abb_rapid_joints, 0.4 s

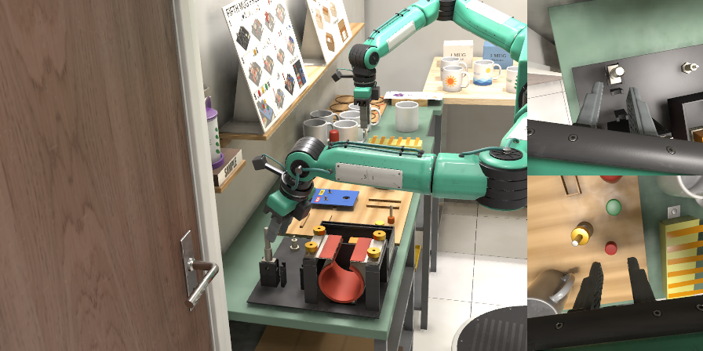R joints 114 27 -118 97 110 -72 57, 596 -110 145, -1 0 -100, 7 -100 0, 30. L joints 89 84 -86 83 97 -69 -17, 591 650 152, 41 -11 -91, -26 -97 0, 29. Torso joints 567. Base. Camera 69 1851 849, 38 -84 -39, -92 -38 -7
T_ROB_R: MoveAbsJ [113.6,26.8,-118.0,96.7,110.1,-71.7,57.5], vmax, fine, tool0;
T_ROB_R: g_MoveTo 29.9;
T_ROB_L: MoveAbsJ [88.9,83.8,-86.1,83.0,96.5,-68.6,-17.2], vmax, fine, tool0;
T_ROB_L: g_MoveTo 29.1;
Set_torso [566.7];
Set_base [0.0,0.0,0.0];

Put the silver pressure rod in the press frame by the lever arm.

T_ROB_R: MoveAbsJ [109.0,18.5,-117.1,90.0,109.1,-69.9,58.8], vmax, fine, tool0;
T_ROB_L: MoveAbsJ [89.0,83.8,-86.1,83.1,96.5,-68.7,-17.1], vmax, fine, tool0;
Set_base [0.0,0.1,0.0];
